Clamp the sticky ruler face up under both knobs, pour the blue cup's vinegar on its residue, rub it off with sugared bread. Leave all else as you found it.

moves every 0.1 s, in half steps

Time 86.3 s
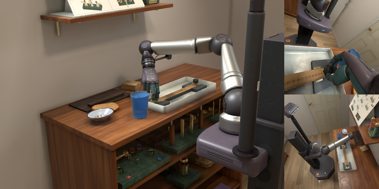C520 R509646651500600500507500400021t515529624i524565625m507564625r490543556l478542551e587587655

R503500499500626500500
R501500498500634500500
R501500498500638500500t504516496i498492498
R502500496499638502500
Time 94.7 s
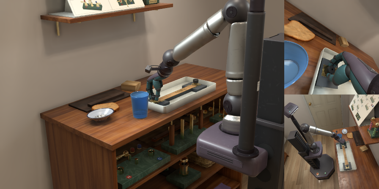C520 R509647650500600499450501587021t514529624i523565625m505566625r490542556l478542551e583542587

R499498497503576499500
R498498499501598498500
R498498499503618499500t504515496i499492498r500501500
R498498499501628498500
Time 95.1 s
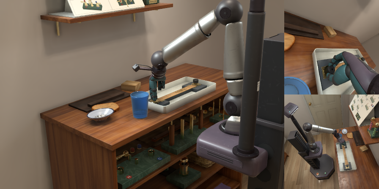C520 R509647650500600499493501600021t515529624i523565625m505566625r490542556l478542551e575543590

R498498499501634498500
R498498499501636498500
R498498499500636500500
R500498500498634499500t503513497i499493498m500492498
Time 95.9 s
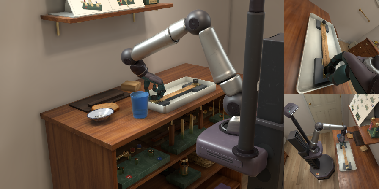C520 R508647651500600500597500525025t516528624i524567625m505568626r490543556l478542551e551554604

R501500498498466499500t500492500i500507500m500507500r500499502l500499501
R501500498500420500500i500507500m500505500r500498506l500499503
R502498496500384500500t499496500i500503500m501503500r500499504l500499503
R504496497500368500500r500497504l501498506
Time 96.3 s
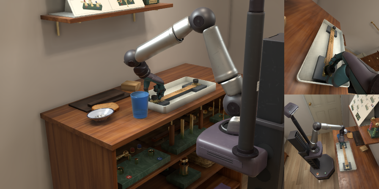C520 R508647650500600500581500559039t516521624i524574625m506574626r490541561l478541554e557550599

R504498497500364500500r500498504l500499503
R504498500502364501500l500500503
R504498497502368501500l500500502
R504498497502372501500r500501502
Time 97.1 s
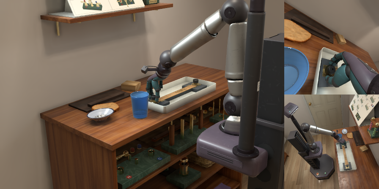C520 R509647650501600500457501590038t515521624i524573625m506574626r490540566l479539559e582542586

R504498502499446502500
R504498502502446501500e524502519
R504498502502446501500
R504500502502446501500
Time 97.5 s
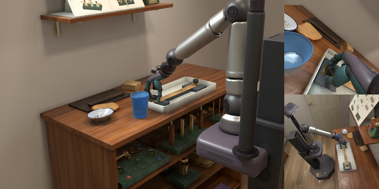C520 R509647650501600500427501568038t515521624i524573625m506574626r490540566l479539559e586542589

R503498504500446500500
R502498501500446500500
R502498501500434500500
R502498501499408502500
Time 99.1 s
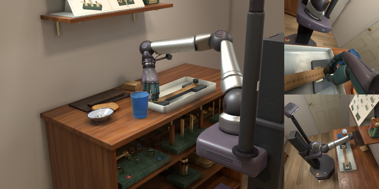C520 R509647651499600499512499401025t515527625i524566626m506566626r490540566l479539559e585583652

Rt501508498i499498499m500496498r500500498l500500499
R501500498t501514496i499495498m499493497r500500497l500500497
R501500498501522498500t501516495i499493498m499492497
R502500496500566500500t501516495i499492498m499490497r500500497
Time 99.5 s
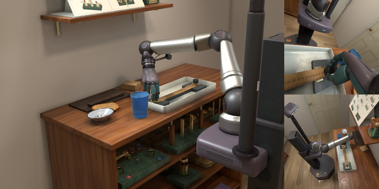C520 R509647651500600500512500401023t515528624i523566625m506566625r490540564l479539557e585582652

R502498496500606500500i499492498r500500497l501501498
R504498497500628500500t501516495m500491497l501501498
R502498496500634500500r500500497l501501498
R502498496500636500500t502517495l500500498
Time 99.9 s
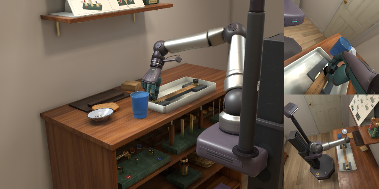C520 R509647651501600500452500412022t515528624i523564625m506565625r490540561l479540555e600572643

R502498496501636503500r500501497l500500498
R502498496501636503500
R502498496502636501500i499494499m500492497l500501498
R500500496500636500500r499501498
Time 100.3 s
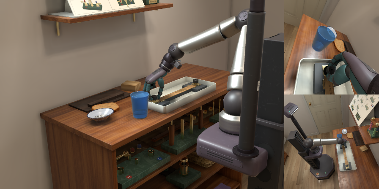C520 R509647651500600500403500476022t514528624i523564625m506565625r491541558l479540553e605554621

R502500496500624500500
R502498496502596501500t503515496i499495498r499501499l500501499
R502498496502572501500
R502498496502558501500t503514496m500492497r500502499
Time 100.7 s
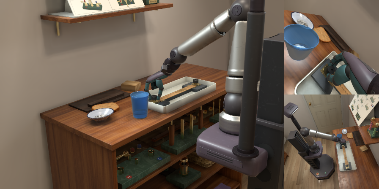C520 R509647651500600500410500544022t514528624i523565625m506565625r490542556l478542551e591543596

R500498496500554500500t503515496
R500498496500554500500t503516496i499493499m500491497
R500498496500554500500
R500498496501554498500t503516495i499493498
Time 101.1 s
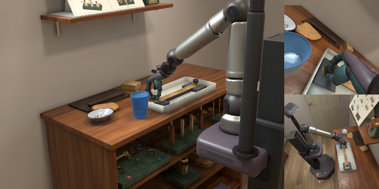C520 R509647650499600499434500575022t514529624i523565625m507566626r490543556l478542551e585542587

R499498497501554498500t503515496m499491497
R499498497501554498500t503512496i500494498m499492497
R499498497501564498500t503511497
R499498497501588498500e458506516
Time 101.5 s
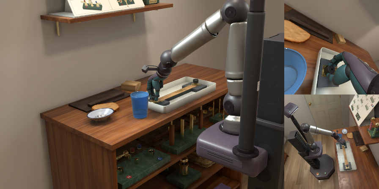C520 R509647650500600499463501593022t514529624i524565625m506566626r490543556l478542551e581542587

R498498499501610498500t503513497m500491497
R498498499501624498500t503514496i498493498m500490497
R498498499501632498500
R498498499501634498500m500491497
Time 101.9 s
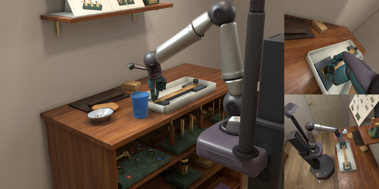C520 R509647651499600499533501595022t515529624i523565625m506566626r490543556l478542551e569545593

R498498499501636498500
R498498499499636497500t502514496
R498498499499622497500t502509498i500496499m500495498
R498498499499582497500t500502500i500499500m500499500
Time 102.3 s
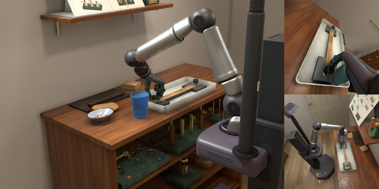C520 R509647651499600500587501549022t515529624i523565625m506566626r490543556l478542551e553552601

Rt500498500i500502500m500501500
Rt500496500i499503500m500503500
R501498498500488500500t501493500i499506500m500506500r500499501l500500501
R501498498500444500500t500493500i500508500m500507499r500498504l500498504
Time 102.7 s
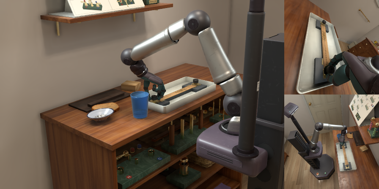C520 R508647651500600500596500527030t515525624i523569625m506570626r490543556l478542551e551554603

R502498496500402500500m500505499l501497504e558464468
R504496497500374500500t500498500i501502500m500501500r500498506l500499503
R504498497500366500500m500499500r500500504l501498503
R504498497500364500500i500498500r500500504l501498503
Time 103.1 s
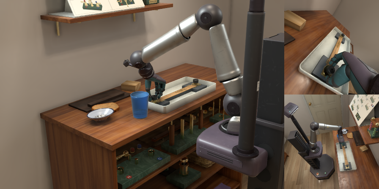C520 R508647651500600500559500581039t515520624i524574625m507574625r490541562l478540555e563547596

R504498497500366500500r500501503l501499503
R504498497502368501500r500500502
R504498497502376501500r500500502
R504498497502398501500l500500501
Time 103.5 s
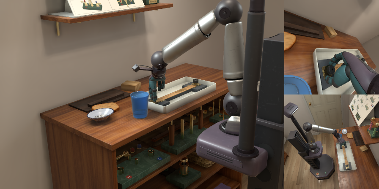C520 R509647650501600499482501598038t515520624i524573625m507573625r490541565l479539558e578542588

R504498500502422501500r500499501l500500501
R504498502501438503500e528498499
R504498502499442502500
R504498502500444500500
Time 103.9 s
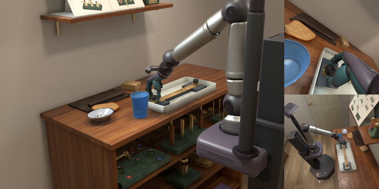C520 R509647650500600499442501581038t515520624i524573625m507573625r490540566l479539559e583542587

R501498503502446501500e524502527
R501498503502446501500
R503498504500446500500
R504498502499446502500
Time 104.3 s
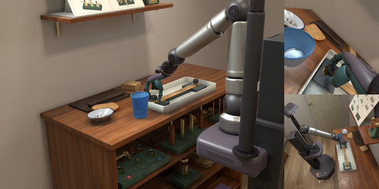C520 R509647650501600500419501558038t515520624i524573625m507573625r490540566l479539559e588542592

R502498501499442502500
R502498501499420502500
R502498501500392500500
R503498504501374503500
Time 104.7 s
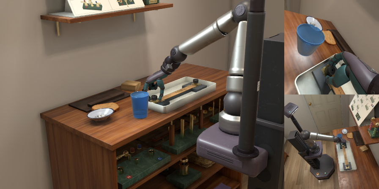C520 R509647650501600499401501515038t515520624i524573625m507573625r490540566l479539559e599548610

R503498504501366503500
R504500502499364502500
R502502501500364500500
R502502501500364500500
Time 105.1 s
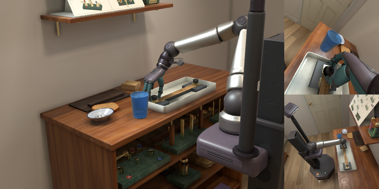C520 R509646651499600500422500438038t515520624i524573625m507573625r490540566l479539559e605566637

R502502501501364498500t500505500i500495500m500495500
R500502500501364498500
R498502499501372498500i500495500m500495500
R499500497501410498500t500504500i500495500m500495500
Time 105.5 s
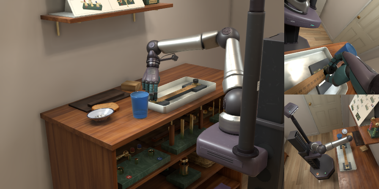C520 R509647651498600500492499400029t515525624i524568625m506569625r490540566l479539559e590580651

R499500497502454496500t500504500i500495500m500495500
Rt500504500i500499500
R503500499i500498499m500499499
Rt501509497i499495498m500496498r500500498l500501499
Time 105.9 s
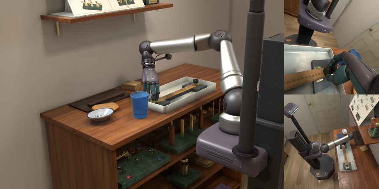C520 R509647651500600500513500401025t515527625i524567626m506566626r490540566l479539559e585582652

R503500499500508500500t501511497i499493498m500495498r500500497l501500497
R503498499500546500500t501511497l501501497
R503498499500590500500r500500497
R503498499500622500500r500500497l501501498
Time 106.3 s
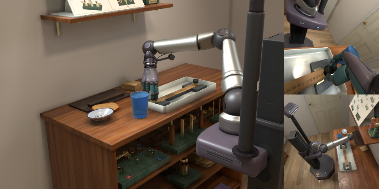C520 R509647651500600500489500401023t514528624i524566625m507566625r490540563l479540556e590579650

R503498499500634500500t503512497i499493499m499494498l500500498
R503498499499636502500t503514496i499492498m499493497r500500497l500500498
R501498498499636502500l500500498
R501498498499638502500t504516495i499491497m500491497r500501497l500501498
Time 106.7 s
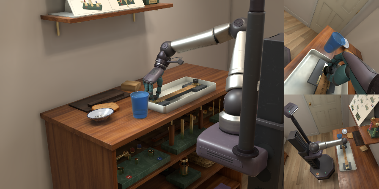C520 R509647651500600500420500440022t514529624i524565625m506565625r490540559l479540554e604565636

R501498498500638500500l500501498
R502498496502638501500
R502500496502632501500i498491498m500493498r500501498l500501499
R504498497502610501500
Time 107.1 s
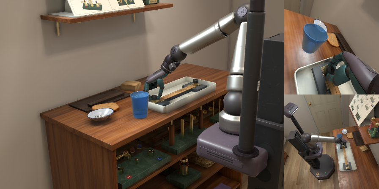C520 R509647651501600499402501518021t514529624i524565625m506564625r490541557l478541552e599548609

R502498496502582501500
R502498496502564501500r499501499
R502498496500556500500
R502498496500554500500
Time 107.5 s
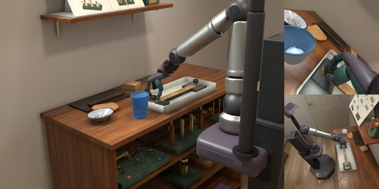C520 R509647651500600500420500560021t514529624i524565626m506565625r490542556l478542551e588542592

R502498496500554500500
R502498496500556500500
R501498498500556500500
R501498498500556500500
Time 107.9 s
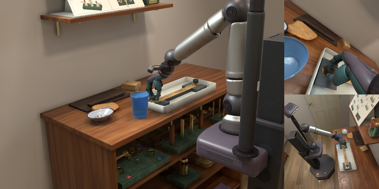C520 R509647651500600499444501583021t514529624i524566626m506565625r490542556l478542551e583542587

R499498497501558498500
R499498497501576498500t504515496r500501500l500500499
R499498497503596499500e448508520
R499498497503616499500
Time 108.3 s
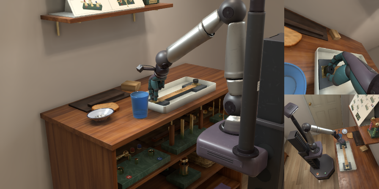C520 R509647651500600499477501597022t515529624i524566626m506565625r490543556l478542551e578542589

R499498497503628499500
R498498499500634500500t503514496
R498498499500636500500t503513497m500494498
R498498499498636499500i499492498
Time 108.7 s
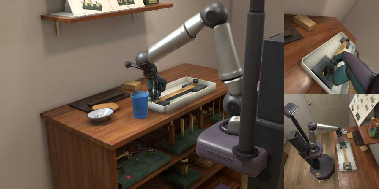C520 R509647651499600500551500586022t515528624i524565626m506564625r490543556l478542551e563547596

R498498499498636499500t503512497i499493498m500495498
R499498497498604499500t502505499i499497499m500498499
R499498497501560498500t500499500i500501500m500501500e469524529
Rt500497500i500502500m500502500
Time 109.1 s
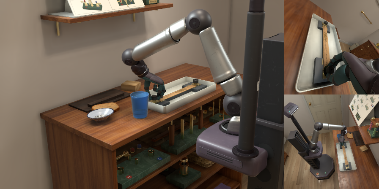C520 R509647651500600500595500530023t514528624i524566626m506565625r490543556l478542551e551553603

R501498498500504500500t500495500i500504500m500504500
R500498500499468502500t501492500i499507500m500508500r500499502l500499501
R502498501499424502500t501495500i499507500r500500504l501498505
R503498499500390500500i500504500m500504500r500499504l501499504
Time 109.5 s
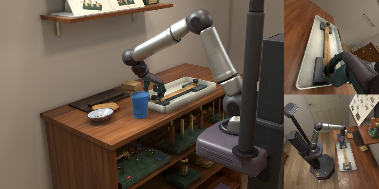C520 R509647651500600500594500535035t515522624i524572626m506571625r490542557l478541551e554552602

R504498497500374500500i500500499r500498506l501499506
R504498497501370498500i500499500r500498505
R503498499500370500500r500500503l500499504
R503498499502370501500r500500502l500500502
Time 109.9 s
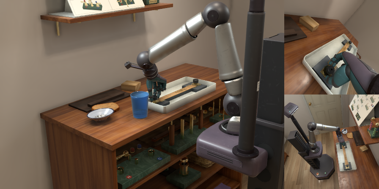C520 R509647651500600499544500590038t515520624i524573625m506574625r490541564l479539557e568545593

R503498499502372501500r500500502
R504498497502388501500l501500501
R505498498501410503500
R504498500499428502500
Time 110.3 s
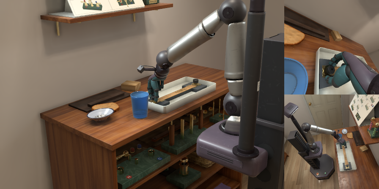C520 R509647650501600500466501594038t515520624i524573626m506574625r490541566l479539559e580542586

R504498502499436502500e528498503
R501498503502440501500
R504498502502442501500
R504498502502444501500e526502528
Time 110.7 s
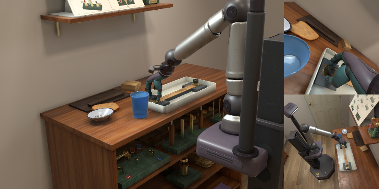C520 R509647650500600500434501575038t515520624i524573626m506574625r490541566l479539560e584542587

R504500502500448500500
R501500503500448500500
R502500501500438500500t500504500i500494500m500495500
R502498501499420502500e573532605
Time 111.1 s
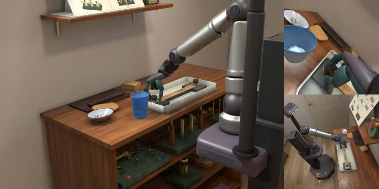C520 R509647650501600500413501549037t515521624i524573626m506573625r490541566l479539560e590543596

R501496503501412503500t500504500i500494500m500495500
R503494504501434503500t500504501i500494500m500495500
R504496502501466503500t500503500m500495500
Rt500504500
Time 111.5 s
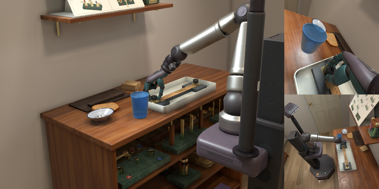C520 R509646651500600500401500510025t515526625i524566626m506566626r490541566l479539560e601549611

Rt500503499i500496499m500499499
R501500498t500508498i499494498m500497498r500500498l500500498
R501500498500506500500t500512497i499492498m500495498r500500497
R501500498500536500500t500510498i499493498l501500497
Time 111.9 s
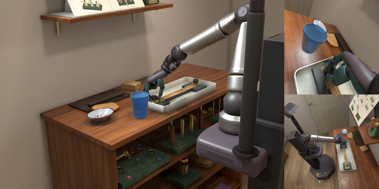C520 R509647651500600500401500510023t515527624i524565626m506565625r490541564l479539558e601549612

R502502496499570497500t500509498m500496499r500500497
R502500496501582498500t501508498r500500497l501501497
R504498497500574500500t502508498
R504498497502562501500i499495499r500500497l500500498
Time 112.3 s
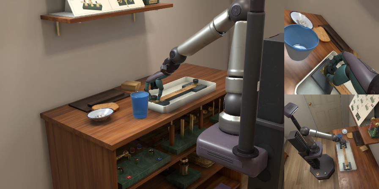C520 R509647651501600500413501550022t513528624i524564626m506566625r490541561l479540555e590543595

R504498497500556500500t504507499l500500498
R504498497500554500500r500501497l500500498
R504500497500554500500
R504500497500556500500t502506499l500501499
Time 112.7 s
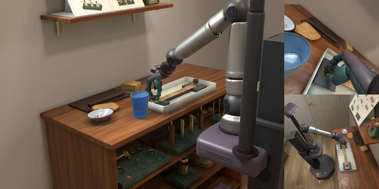C520 R509647650500600499432501573022t515528624i524565626m506566625r490541558l479540553e585542587

R504500497500556500500
R503500499503558499500t502505499r500501499
R503500499501572498500
R501500498501592498500e453506520
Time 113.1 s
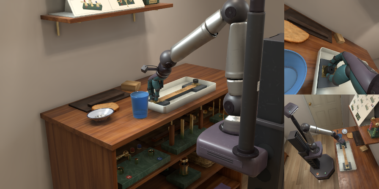C520 R509647650500600499466501594022t515528624i524564626m506566625r490542557l478541552e581542587

R500498500501610498500
R498500499501620498500
R501500498501622498500
R501500498501622498500i499497499
